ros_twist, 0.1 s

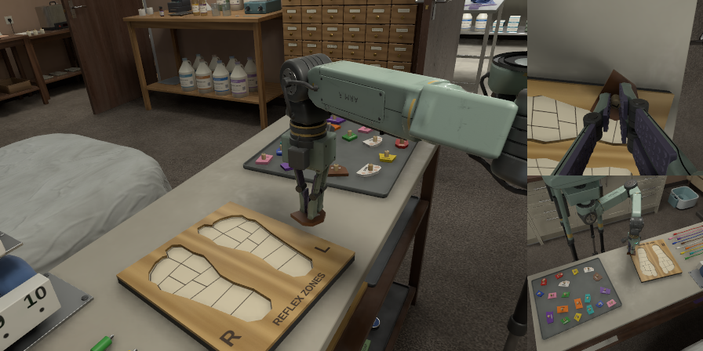R 554 180 88, 0 0 -100, -99 11 0, 10. Base. Camera 313 778 503, 43 -77 -47, -89 -46 -7

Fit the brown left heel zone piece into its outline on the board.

twist: {linear: {x: -0.031, y: 0.235, z: -0.020}, angular: {x: -0.09, y: -0.04, z: 0.96}}
gripper: {position: 0.000}
cmd_vel: {linear: {x: 0.000, y: 0.000}, angular: {z: 0.00}}
